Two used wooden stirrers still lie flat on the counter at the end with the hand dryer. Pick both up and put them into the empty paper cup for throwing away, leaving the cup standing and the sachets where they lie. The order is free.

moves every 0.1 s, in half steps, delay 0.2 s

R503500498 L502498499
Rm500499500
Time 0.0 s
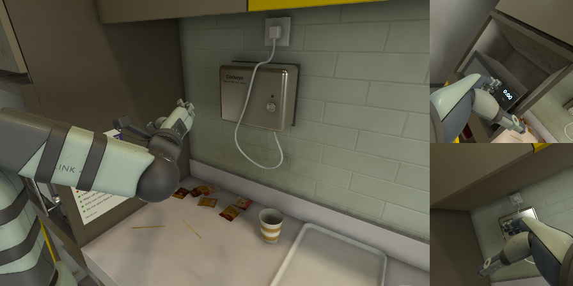C526 R469553391451513586577460550081t513490603i518589604m503590605r489590602e433524308 L321595377591500541541496409081t513510603i518411604m503411605r489410602e277574269

Ri498500500m500484499r500491501
R501498497i496500500m500463488r500464495
Ri496500500m501453468r502446473 L502498496
Ri497500500m502464463r502457456
Rm501484473r502480460
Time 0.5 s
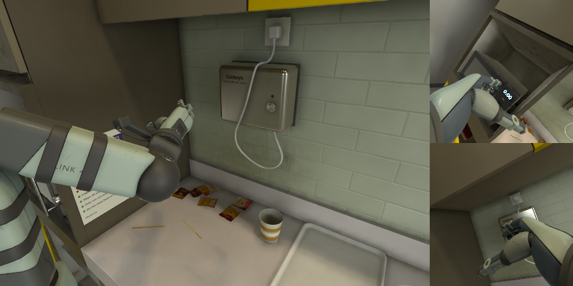C526 R469553391451513586577460550073t513490603i515589604m503562599r489566601e433524308 L321595378591500541541496409081t513510603i518411604m503411605r489410602e277574269

Rm501496488
Rm500499494
Rm500500496r500500498
R503510501497500499500t500503501i500497501m500500497r500500499
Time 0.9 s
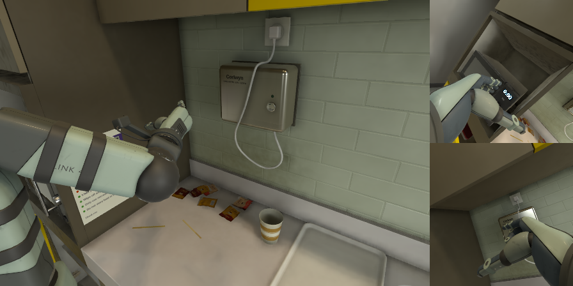C526 R469553391451513586577460550061t513489603i513589604m505537565r491534557e432524308 L321595377591500541541496409081t513510603i518411604m503411605r489410602e277574269

R505528507491502497500t500507501i500493501
R506544513484504494500t500509499i500490498
R507554514481504494500t500510494i500490493
R508564519477504491500t500511489i500491489
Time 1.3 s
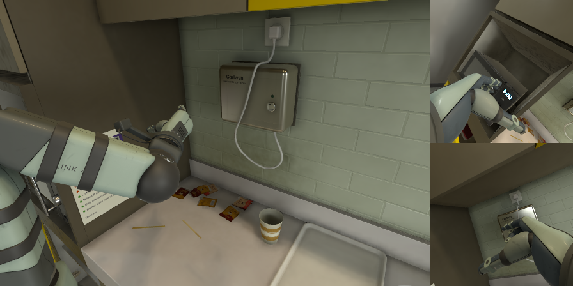C526 R470558392453520586577462551050t513496604i513581605m505537562r491534556e432525310 L321595377591500541541496409081t513510603i518411604m503411605r489410602e277574269

R510578522472506490500t500511488i500491489
R511590526468506488500t500510491i500491493e478522566
R510600529465506488500t501510496i501490497
R510602532464508486500t501510498i501490499
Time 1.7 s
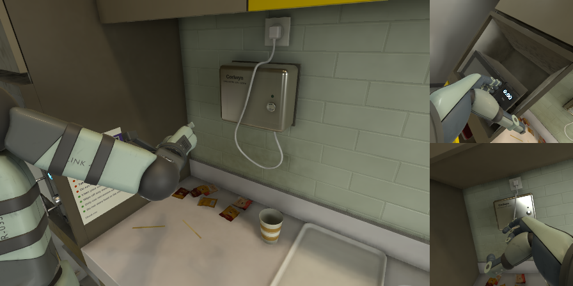C526 R471574397458539582576467555030t513510592i513568592m505537562r491534556e430527320 L321595377591500541541496409081t513510603i518411604m503411605r489410602e277574269

R511602531464508486500t501510500i501492500
R510602529464508486500t501508500
R510602529465508488500t500501500i500499500e453562576
R509602530464508486500t500501498i501492497m500500499r500500498e448572572
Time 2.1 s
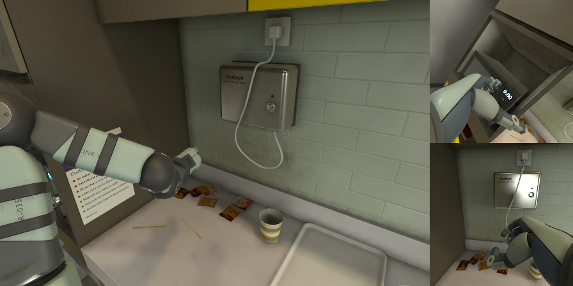C526 R474597403467563570576474559014t514521591i514558592m505537562r491534556e424535335 L321595377591500541541496409081t513510603i518411604m503411605r489410602e277574269

R509604530462508487500t499496500i500498500m501500500r500500499e450578566
R508604529462508487500t500499500m500500501e455582558
R508604529465506488500t500502500i500499500m500500501r500500501e461584553
R508604529465506488500t501512496i502490495m500500498r500500499
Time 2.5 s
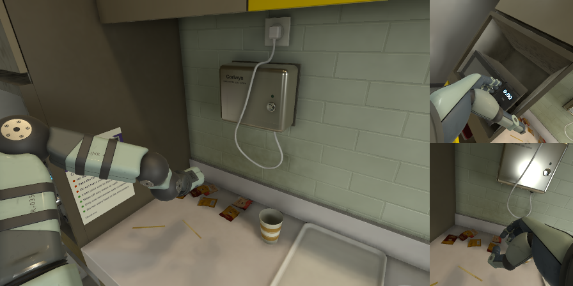C526 R476620409477582552578483561013t514520590i515555591m506537562r491534555e415551349 L321595377591500541541496409081t513510603i518411604m503411605r489410602e277574269

R509604528464508486500t500501500i500501500m500500499r500500501
R509606528464508486500t501501500i500501501
R506604527464508486500t500496502i499506503m500500501
R507598524467506487500e496580529
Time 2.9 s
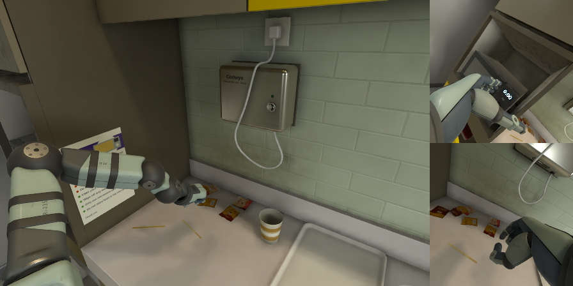C526 R478642415488595529579492560007t514525590i515553590m505536561r491534555e410567358 L321595377591500541541496409081t513510603i518411604m503411605r489410602e277574269

R504588519472506488500e500574524
R503572512477506491500e504562519
R503554508481504494500e507544514
R503540505487502495500
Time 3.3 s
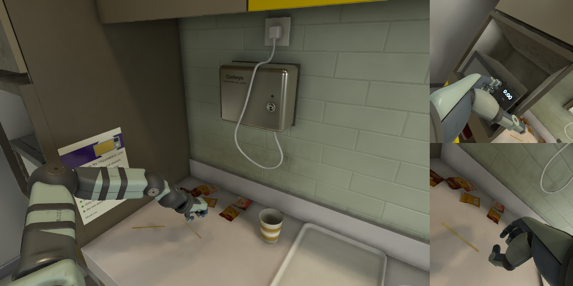C526 R479661418496600509582498558010t514523591i515555592m505536562r491534556e410582363 L321595378591500541541496409081t513510603i518411604m503411605r489410602e277574269

R499532503489502495500
R500520500
hold
R502500499500500500500
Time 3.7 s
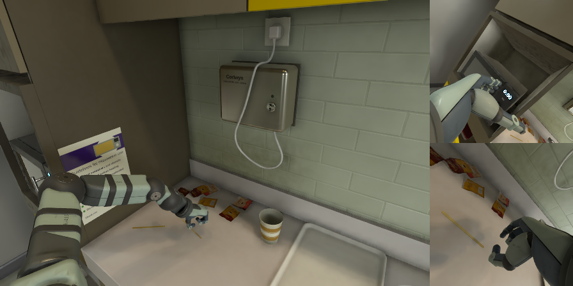C526 R479668419500600500583500556010t514523591i515555592m505536562r491534556e411587364 L321595377591500541541496409081t513510603i518411604m503411605r489410602e277574269

hold
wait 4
R502498496
hold
hold
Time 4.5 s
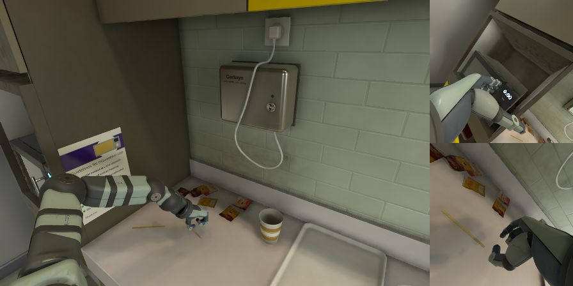C526 R479669419500600500583500556010t514523591i515555592m505536562r491534556e412587364 L321595377591500541541496409081t513510603i518411604m503411605r489410602e277574269

R500500500
R498520504
R496542508
R497552509
R500550507
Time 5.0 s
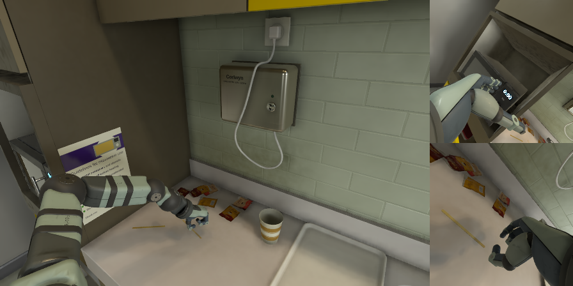C526 R479671420500600500583500556010t514523591i515555592m505536562r491534556e412590365 L321595377591500541541496409081t513510603i518411604m503411605r489410602e277574269

R499540503
R500528500
R499520498
R499516498
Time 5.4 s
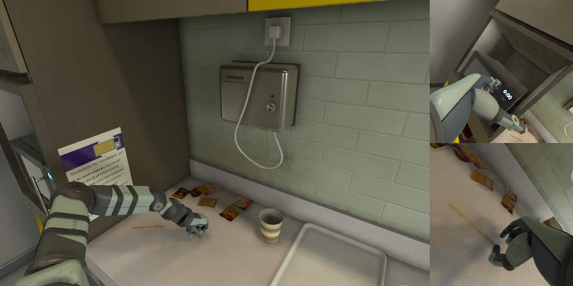C526 R479681421500600500583500556010t514523591i515555592m505536562r491534556e414595366 L321595378591500541541496409081t513510603i518411604m503411605r489410602e277574269

hold
R502502499
hold
hold
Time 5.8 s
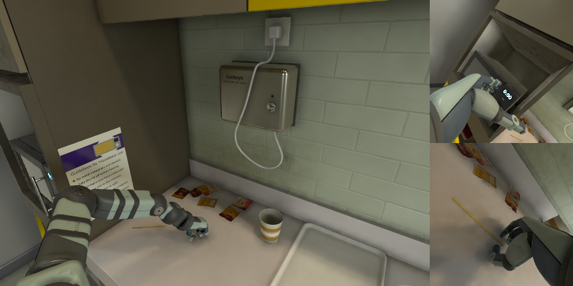C526 R478684421500600500583500556010t514523591i515555592m505536562r491534556e414597366 L321595377591500541541496409081t513510603i518411604m503411605r489410602e277574269

hold
R501500497
R501504497
hold
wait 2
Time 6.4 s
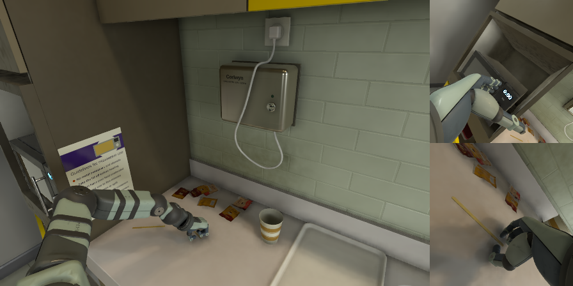C526 R479684421500600500583500556010t514523591i515555591m505536562r491534556e415597366 L321595377591500541541496409081t513510603i518411604m503411605r489410602e277574269

hold
R499502498
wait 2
Rt500503500i500497500
Rt500505500i500495500
R501500497
Ri500496500
R502500499i500496500
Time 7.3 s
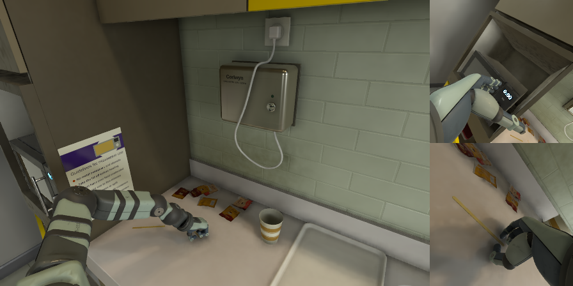C526 R478684421500600500583500556005t514527590i515552591m505536562r491534556e415597366 L321595377591500541541496409081t513510603i518411604m503411605r489410602e277574269

Rt500501500i500496501
Rt500502500i500496501
Rt500503500i500495500
Rt500504500i501495500
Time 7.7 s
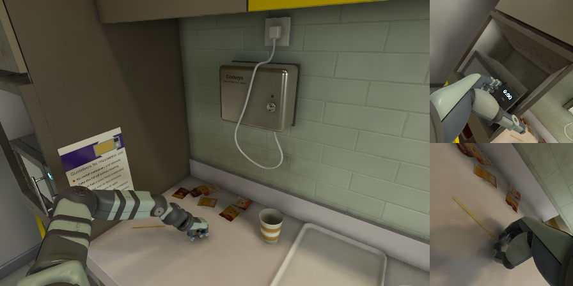C526 R479684421500600500583500556001t514529591i515547592m505536562r491534556e415597366 L321595377591500541541496409081t513510603i518411604m503411605r489410602e277574269

Rt500504500
Rt500500499i500499500
Rt500502498i500497498m500500499r500500499
Rt501504497i501496497m500500497r500500497 L502500499
